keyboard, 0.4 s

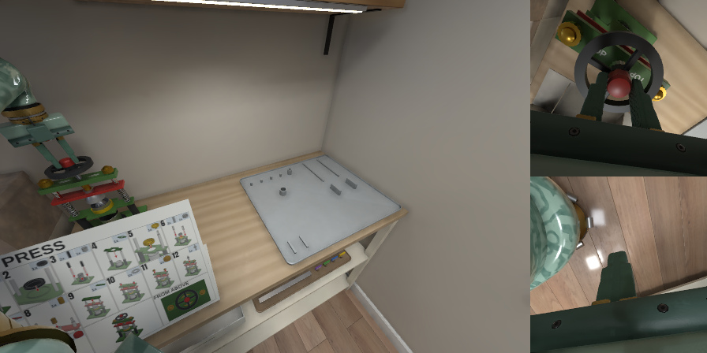R 305 959 -93, 11 98 17, 91 -17 37, 0. L -571 279 431, 0 100 0, 65 0 76, 27. Base. Head 20 38. Camera 1425, 0 61 79, 100 0 0

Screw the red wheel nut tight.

L> a1 e29 x6
